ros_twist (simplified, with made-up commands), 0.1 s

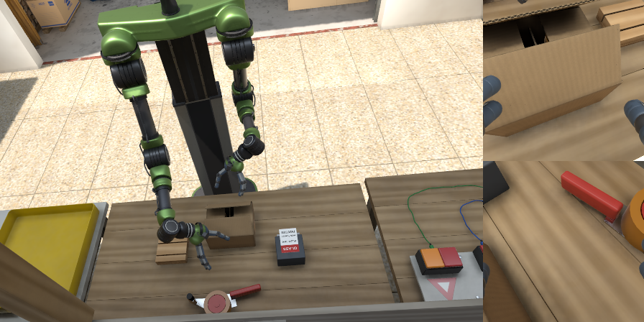R 642 -36 919, 46 50 -73, 74 -67 0, 126, tips 0 -74 146, 12 74 147, -12 74 146. L 378 65 977, 58 -41 -71, -56 -83 1, 106, tips 0 62 146, 12 -61 147, -12 -61 146. Base. Camera 1327 104 2273, -65 3 -76, 18 98 -12

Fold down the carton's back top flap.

right_twist: {linear: {x: -0.025, y: 0.012, z: -0.077}, angular: {x: 0.00, y: 0.00, z: 0.00}}
right_gripper: {position: 0.126}
right_thumb: {thumb_x: 0.000, thumb_y: 0.000, thumb_z: 0.000}
right_index: {index_x: 0.000, index_y: 0.000, index_z: 0.000}
right_middle: {middle_x: 0.000, middle_y: 0.000, middle_z: 0.000}
left_twist: {linear: {x: 0.003, y: -0.001, z: -0.001}, angular: {x: 0.00, y: 0.00, z: 0.00}}
left_gripper: {position: 0.106}
left_thumb: {thumb_x: 0.000, thumb_y: 0.000, thumb_z: 0.000}
left_index: {index_x: 0.000, index_y: 0.000, index_z: 0.000}
left_middle: {middle_x: 0.000, middle_y: 0.000, middle_z: 0.000}
cmd_vel: {linear: {x: 0.000, y: 0.000}, angular: {z: 0.00}}
